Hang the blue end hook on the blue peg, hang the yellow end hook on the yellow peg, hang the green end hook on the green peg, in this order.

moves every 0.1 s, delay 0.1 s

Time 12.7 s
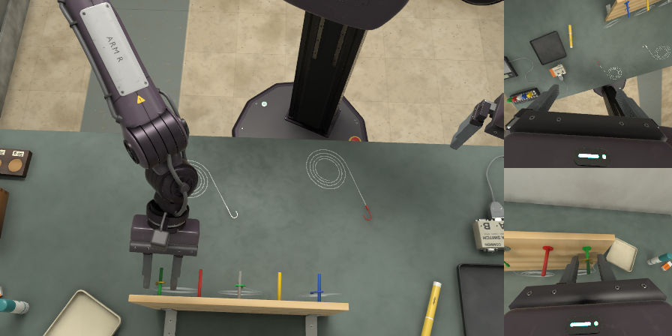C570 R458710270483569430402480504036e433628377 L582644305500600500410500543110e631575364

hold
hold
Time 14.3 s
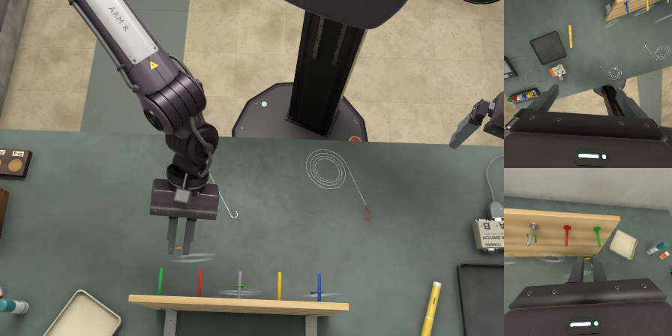C570 R471707285483569430402480504016e433624378 L582644305500600500410500543110e631575364

R550499499e531506471
R550499501e533507472
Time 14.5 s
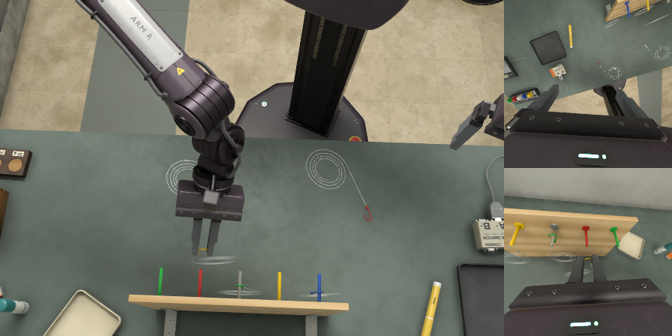C570 R482707284483569430402480504016e440625372 L582645305500600500410500543110e630575364

R550499501e535508474
R548499500e536508477
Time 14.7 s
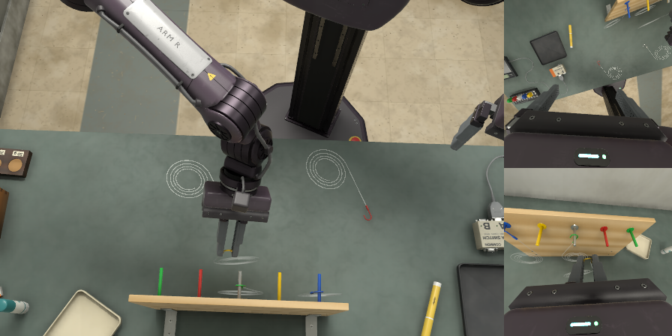C570 R491707284483569430402480504016e443626369 L582645305500600500410500543110e630575364

R541499497
R532499494
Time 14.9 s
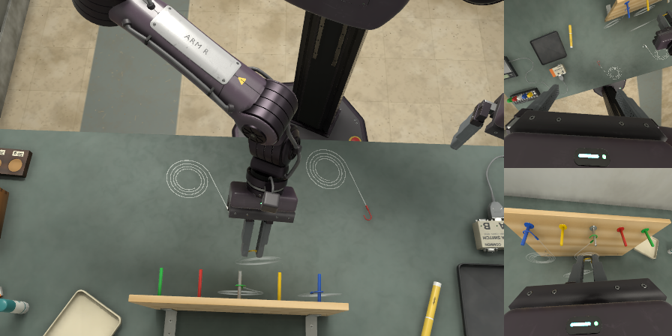C570 R504707284483569430402480504016e455629362 L582644305500600500410500543110e631575364

R519500488
R508501485
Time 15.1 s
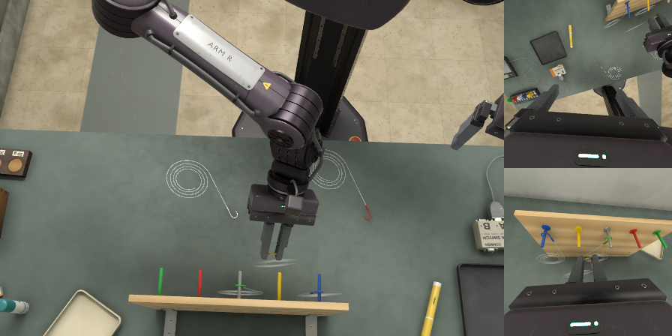C570 R510707281483569430402480504016e459630360 L582645305500600500410500543110e630575364

R502500490
hold
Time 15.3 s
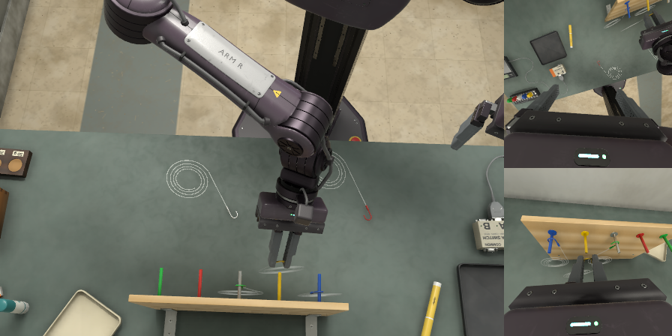C570 R511707278483569430402480504016e461631360 L582645305500600500410500543110e630575364

hold
hold
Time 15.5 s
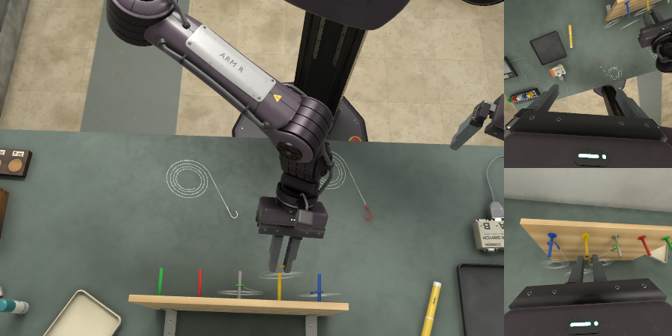C570 R511707277483569430402480504016e461631360 L582645305500600500410500543110e630575364

hold
hold
